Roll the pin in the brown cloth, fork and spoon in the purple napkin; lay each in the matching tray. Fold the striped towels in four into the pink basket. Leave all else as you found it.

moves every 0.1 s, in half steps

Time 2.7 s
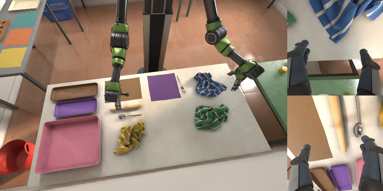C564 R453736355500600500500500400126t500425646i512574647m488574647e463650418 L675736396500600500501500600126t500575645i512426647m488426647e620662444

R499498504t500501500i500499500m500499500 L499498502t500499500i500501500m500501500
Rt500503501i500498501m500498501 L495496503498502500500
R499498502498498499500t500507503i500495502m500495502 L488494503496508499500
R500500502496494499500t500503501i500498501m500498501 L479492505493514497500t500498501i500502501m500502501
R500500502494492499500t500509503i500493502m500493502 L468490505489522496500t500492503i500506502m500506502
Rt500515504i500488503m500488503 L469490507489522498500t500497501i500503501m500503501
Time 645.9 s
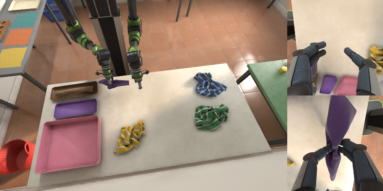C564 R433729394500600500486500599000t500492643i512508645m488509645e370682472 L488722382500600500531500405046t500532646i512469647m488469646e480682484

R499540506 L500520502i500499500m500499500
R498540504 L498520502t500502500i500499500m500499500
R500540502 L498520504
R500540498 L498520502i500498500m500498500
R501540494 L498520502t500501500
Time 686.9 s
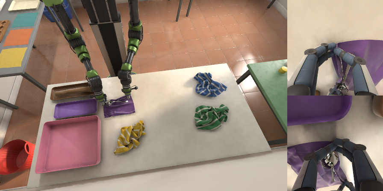C564 R415761365499600508486492599000t500495642i512506644m488507644e374682451 L465761379498600509514509401000t500505642i512494644m488494644e483682472

hold
R500506504
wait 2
R498502504 L500500502
R498500504500500500500 L500498502
R500494504498500500500 L500492502498500500500
R500488504 L500486502496500498500
R502482502496500500500 L500480502
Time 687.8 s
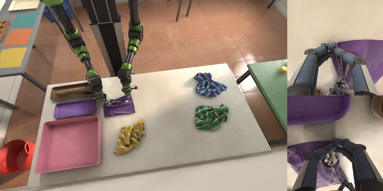C564 R415760365499600508486492599000t500495642i512506644m488507644e374682452 L466760379499600508514508401000t500505642i512494645m488494644e484682473

R502478500 L500480502496500498500
R500478500496500500500 L500480500496500498500
R500480500496500500500 L500480498
R502480498 L500480496496500500500
R502482498496500498500 L500482496496500500500m500506497
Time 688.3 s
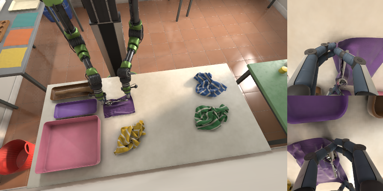C564 R416756365499600505486495599000t500495642i512506644m488507644e373682454 L466755378499600505514505401000t500505642i512494645m488494644e484681475

R502480496496500498500 L502482496496500500500
R502480496 L501480494496500498500
R503480494496500500500 L501480492496500498500
R503482492496500500500 L501482490496500498500
R503482492496500500500 L501482490496500500500
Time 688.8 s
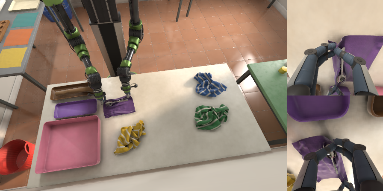C564 R416752363499600502486498599000t500495642i512506644m488507644e373682454 L466752376500600502514502401000t500505642i512494645m488494644e484681475

R503484492496500498500 L501484490496500500500
R503486494 L501486492
R502490496 L501490494
hold
L500496498
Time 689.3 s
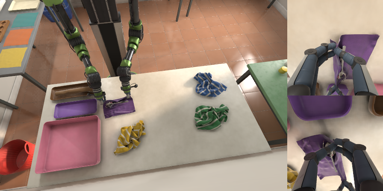C564 R417750362500600501486499599000t500495642i512506644m488507644e373682454 L466749374500600501514501401000t500505642i512494645m488494644e484681475

hold
hold
hold
R500494502 L500498500
R500490500502500500500 L502498498
R502484496504500502500 L501496492502500500500
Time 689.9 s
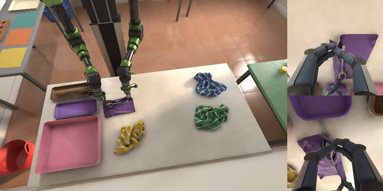C564 R417749361500600501486499599000t500495642i512506644m488507644e373682454 L466749374500600501514501401000t500505642i512494645m488494644e484681474

R501480492504500502500 L503496488504500500500
R503480490506500501500 L503496484506500499500
R503484488506500501500 L504496482508500501500
R505490486506500501500 L504498480508500501500
R505498484506500501500 L506500479508500501500
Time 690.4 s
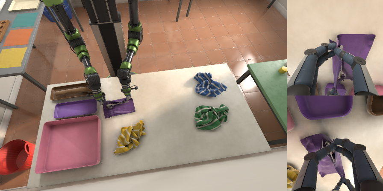C564 R417746359499600505486495599000t500495642i512506644m488507644e375682450 L467749371499600504514504401000t500505642i512494645m488494644e483682469

R504502480508500501500 L506504479508500501500
R504502478508500501500 L506506479508500501500
R506504475508500501500 L504508478506500501500
R506506475506500501500 L504510480506500499500
R504508478506500501500 L504510480504500500500
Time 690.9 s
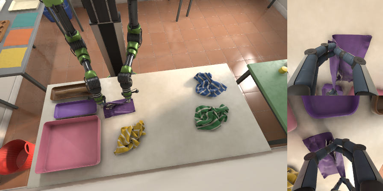C564 R419747354498599511486489598000t500495642i512506644m488507644e379681443 L468750365499599511514511402000t500505642i512494645m488494644e481681461

R504508482 L504510482504500500500
R504510482504500500500 L504512482504500502500
R505512484 L505514484
R505514484502500500500 L505514484
R505514484502500500500 L505516488502500500500
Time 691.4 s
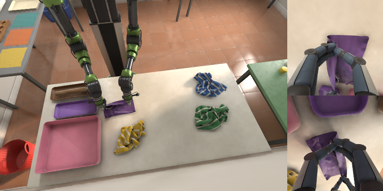C564 R419749350498599514486486598000t500495642i512506644m488507644e381680437 L469753361498599513514514402000t500505642i512494645m488494644e481681455

R505516486 L505516488
R505516486 L503514490
R503518488 L503514492
R501516490 L501514494
R501514492 L502510496
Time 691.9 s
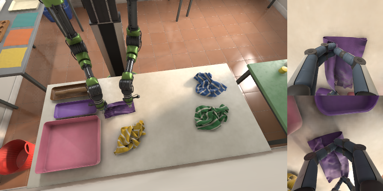C564 R420753347498599515486485598000t500495642i512506644m488507644e383679433 L470756359498599514514515402000t500505642i512494645m488494644e480680452

R501510494 L500508498
L500504500
hold
hold
hold
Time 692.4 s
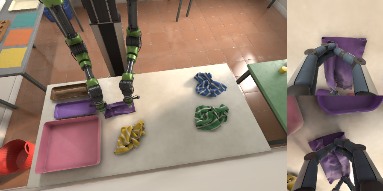C564 R421755346498599515486485598000t500495642i512506644m488507644e384678432 L470758358498599514514514402000t500505642i512494645m488494644e480680451

hold
hold
R500500502t500504499i500497499m500496499 L500498502502498500500t500496499i500505499m500504499
Rt500496502i500503501m500502501 Lt500504502i500498501m500497501
Rt500491503i500507502m500506502 Lt500509503i500494502m500493502
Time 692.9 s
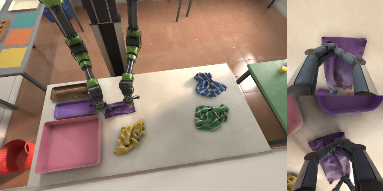C564 R421755346498599515486485598000t500495642i512507645m488507645e384678432 L470758358498599515515515402000t500505643i512494645m488494645e480680451

Rt500488503i500509502m500509502 L500500502500500502500t500511503i500492502m500491502
Ri500508502 Lt500510502i500492501
L500498502t500505501
L500498502
Rt500497500i500503500m500503500 Lt500503500i500496500m500496500
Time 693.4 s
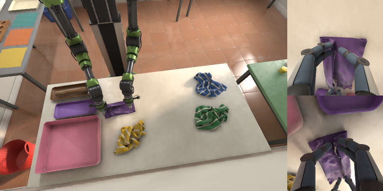C564 R421755346498599515486485598015t500483645i512516647m488516647e384678432 L470758358497599515515515402014t500517646i512485647m488485647e480680451

R500494502m500503500 L500494500498500498500i500497500
R500490500496500500500t500496500i500504500m500504500 L500490500496500498500t500503500i500496500m500496500
R500484498494500499500 L500482498494500499500t500502500
R500478496492500499500i500503500m500503500 L502476496492500499500t500502500m500498500
R501470492490500499500t500499500 L505466491490500499500
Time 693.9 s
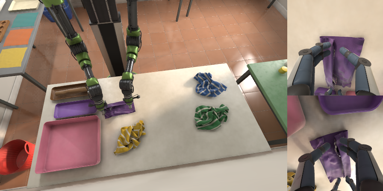C564 R421753345498599512486488598024t500479645i512520647m488520647e383679433 L470756358498599512515512402022t500520646i512481647m488481647e480680452

R503466486488500499500 L511460485488500499500m500499500
R504472482488500499500 L514468481488500497500
R504482478488500499500 L518480476490500497500
R504492476490500499500 L520490474492500499500
R506498473492500499500 L521496470492500499500
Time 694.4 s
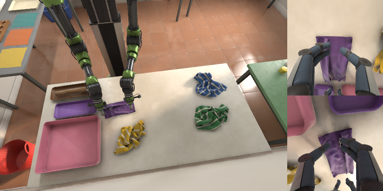C564 R421748341499600504486496599025t500478645i512521647m488521647e383679434 L473750354500600505515505401024t500521646i512480647m488480647e481680453

R507502471494500499500 L521500468
R508504473496500498500 L523500466494500499500
R506506477496500498500 L519500470
R505504484 L516500478
R503502490 L509500487498500500500
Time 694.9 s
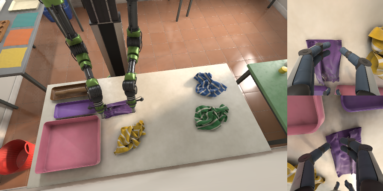C564 R423749335500600500486500599025t500478645i512521647m488521647e384678430 L478750346500600501515501401024t500521646i512480647m488480647e481679448

hold
hold
hold
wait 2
R502502500i500499500m500499500 L496500498
R506506497 L490502497t500499500i500501500m500501500
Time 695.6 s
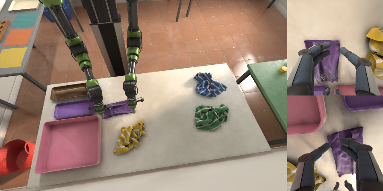C564 R423749334500600500486500599025t500478645i512521647m488521647e385678429 L478750345500600500515500401024t500521646i512480647m488480647e481679448

R511510493t500503499i500497499m500496499 L483506491
R515514491t500503500i500497500m500497500 L479510490
R515518491t500504499i500497499m500496499 L479514488t500496499i500503499m500503499
R513520493t500501500i500499500m500499500 L481518490t500499500i500501500m500501500
R510522495t500503499i500497499m500497499 L488520495
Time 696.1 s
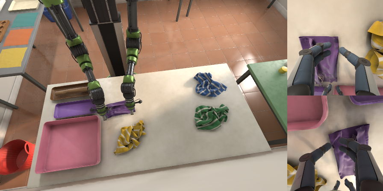C564 R426753332500600500486500599018t500482645i512518646m488517646e387676426 L474753343500600500515500401019t500518645i512482646m488482646e480678444

R506524497t500498500i500501500m500501500 L492522499
R502526500t500502499i500498499m500497499 L496524500498502500500
R500526502t500499501i500501501m500501501 L498524500
R498520502 L500522502
R498516502 L500516502
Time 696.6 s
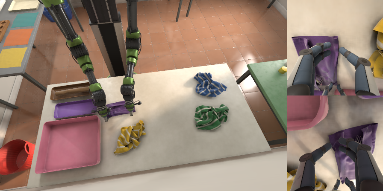C564 R427758332500600500486500599018t500482645i512518646m488517647e388675423 L473758342500600500514500401020t500519646i512482647m488482647e480678443

Rm500501500
R500504502
hold
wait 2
L500500502
R500502502 L500502502
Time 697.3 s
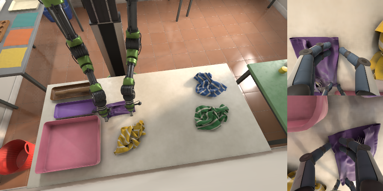C564 R427760332500600500486500599019t500481645i512518647m488518647e388675423 L473760343500600500514500401020t500519646i512482647m488482647e480678442

R500504502 L500504502
R500506502 L500506502
R498508502 L498506500
R498506502 L498508502
Rt500502500i500499500m500499500 L498506502t500498500i500501500m500502500
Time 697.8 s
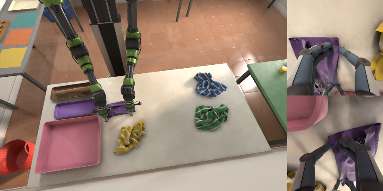C564 R427760332500600500486500599019t500481645i512517646m488517646e389675422 L473760343500600500514500401020t500519645i512482646m488482646e480677442

Rt500505498i500496499m500496499 Lt500494498i500504499m500504499
Rt500509497i500493498m500493498 L500504502502500500500t500490497i500507498m500507498
R498504502502500500500t500512495i500490497m500490497 L500504502t500488495i500509497m500509497
Rt500511495i500491497m500491497 L500502502502500500500t500490496i500508498m500508498
R498502502t500507497 Lt500494498
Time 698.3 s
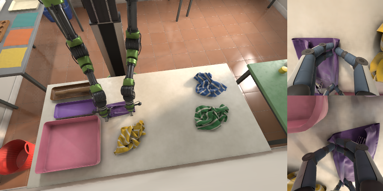C564 R427761332500600501486499599000t500493641i512509644m488509644e389675422 L473761342500600501514501401000t500508641i512491644m488490644e480678441

R498502502502500502500t500504499i500496499m500496499 L500500502502500500500
R498502502t500501500i500498500m500498500 L500502502i500501500m500502500
R500504504t500502500 Lt500500501
R500506502502500500500i500498500m500498500 L500506502502500500500t500501501i500500501m500500501
Rt500504499i500496499m500496499 Lt500499500i500502500m500502500
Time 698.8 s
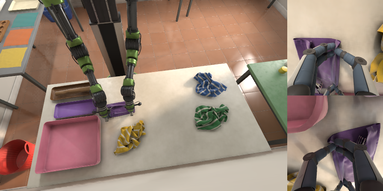C564 R427761332499600502486498599000t500494641i512507643m488507643e389674421 L473761343500600502514502401000t500506642i512492644m488493644e480677441

R498504502502500500500 L500504500504500500500t500498500
R498504502502500502500t500505498i500496499 Lt500496498i500504499m500504499
R498504502504500502500t500506498i500495499m500495499
L500506502502500502500t500494497i500505498m500505498
R498506502 L500504502504500502500i500505498m500505498
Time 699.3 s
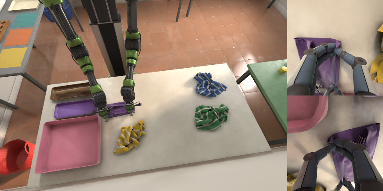C564 R427761332499600504486496599000t500494642i512506644m488507644e390674420 L473761342500600504514504401000t500506642i512494644m488493644e480677439

R498506502504500500500t500507497i500494498m500494498 Lt500493498
R498504502 L500504502504500500500
R498504502506500501500 L500504502504500500500
L500504504506500501500i500506498m500506498
R498504502504500502500
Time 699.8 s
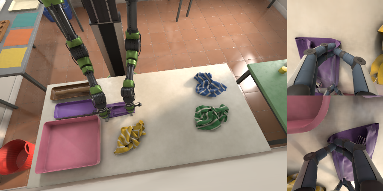C564 R427761332499600506486494599000t500494642i512506644m488507644e390673418 L473761342499600506514506401000t500505642i512493644m488493644e479676438

hold
R498506504 Lt500493497m500507498
hold
hold
Li500507498
R498504502
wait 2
R498502504 L500500504m500507497
R498496504498500500500 L500496504
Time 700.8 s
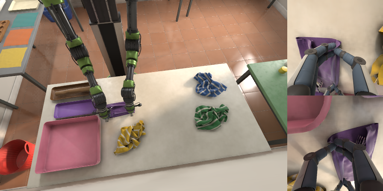C564 R427761332499600508486492599000t500494642i512506644m488507644e390673418 L473761342499600508514508401000t500505642i512494645m488494645e480676437

R498490504 L500490504498498498500t500492496
R498482504496500498500 L499482506496498498500i500507497
R499474506496500498500 L499476508
R497472508494500499500 L497472510496500498500
R497472508 L497474510496500498500
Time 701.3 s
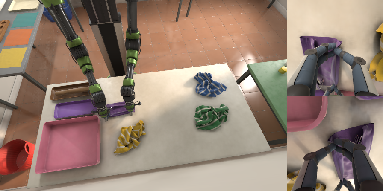C564 R426757332499600505486495599000t500494642i512506644m488507644e389675422 L473757343499600506515506401000t500505642i512494645m488494644e480677441

R497474508496500500500 L497474510494500499500
R497474510496500500500 L497476514
R497474512 L497478516496500500500
R495474516496500498500 L496478518496500500500
R496474518 L494478521
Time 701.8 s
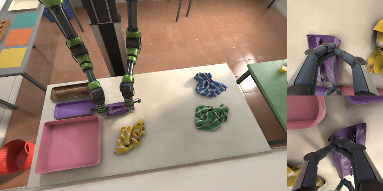C564 R426753334499600502486497599000t500494642i512506644m488507644e386677427 L473753345500600503515503401000t500505642i512494645m488494644e480679446

R496476518 L494478523498500498500
R496478518498500500500 L494482523498500498500
R496478518 L494486523
R496480518 L494488523
R496482518 L494488523
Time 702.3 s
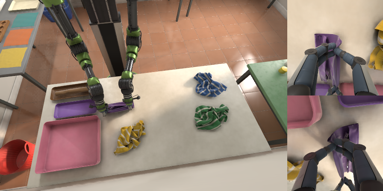C564 R425747338500600501486499599000t500494642i512506644m488507644e384678432 L471749350501600501515501401000t500505642i512494645m488494644e480680452

R496482520 L494488523
R494484523 L494490523
R494484525 L494492525
R494484525 L494492525
R494486525 L494492525
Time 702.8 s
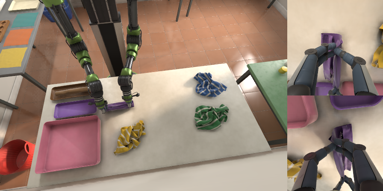C564 R424744342500600501486499599000t500494642i512506644m488507644e382680436 L470747354501600501515501401000t500505642i512494645m488494644e481681457

R494488525 L494494525
R494488525 L496496522
R496492522 L496498518
R495494516 L497498516
R497496510
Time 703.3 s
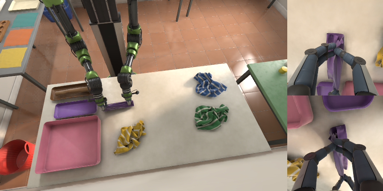C564 R423742347500600501486499599000t500494642i512506644m488507644e380680440 L469746359501600501515501401000t500505642i512494645m488494644e481681461

hold
hold
hold
R498500504498500500500 L499500506498500500500
R499500510496500500500 L497500510496500500500
R497502516494500499500 L495502516494500501500
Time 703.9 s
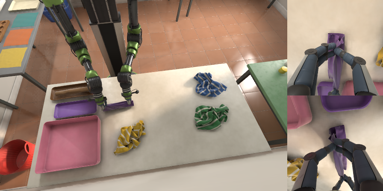C564 R423742348500600500486500599000t500494642i512506644m488507644e380681441 L469746360500600500515500401000t500505642i512494645m488494644e481681462

R496502522492500499500 L496502520492500499500
R494504525492500499500 L494504525490500499500
R494506527492500499500 L494506525490502499500
R494506527492500499500 L494508527492502499500
R494508527490500499500 L494508523492500501500
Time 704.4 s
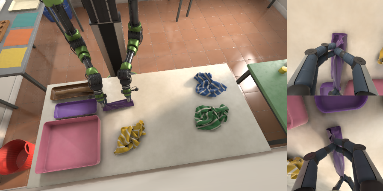C564 R422743353501600494486506599000t500494642i512506644m488507644e377681448 L468748365501600494514493401000t500505642i512494645m488494644e483682469

R494510525490500499500 L494508525492500501500
R494510525492500499500 L494508523492500499500
R494512525492500499500m500494498 L494510525492500499500
R494514523492500499500 L494510523492500499500
R494516523492500499500 L496512522492500499500
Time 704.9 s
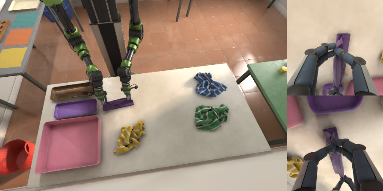C564 R420746357501599487486513598000t500494642i512506644m488506645e373682454 L467750369502599488514488402000t500505642i512494645m488494644e484681475

R496516520494500499500i500494498 L496512520492500499500
R496518520494500499500 L496514520
R494518521494500499500t500508497m500494497 L496514522494500499500
R494520521494500499500m500493497 L496514520494500501500
R494518521 L496514520494500501500
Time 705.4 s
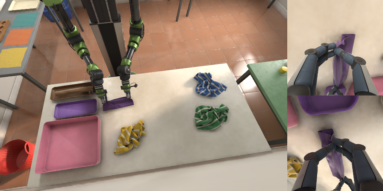C564 R420750361502599483486517598000t500494642i512506645m488506645e370681459 L466753373502599483514483402000t500505642i512494645m488494644e486681480

R496520520496500498500 L496514518496500500500
R496518518i500493497 L495514516
R495520516496500500500 L495514516498500498500
R495520516 L495514516
R495520516 L495514516498500498500
